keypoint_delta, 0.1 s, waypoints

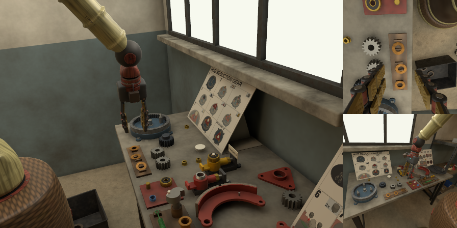R -165 433 936, -7 98 20, -95 -1 -30, 53. Camera 1432, -3 39 92, 100 8 0

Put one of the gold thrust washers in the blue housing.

R500531500500500500500500500
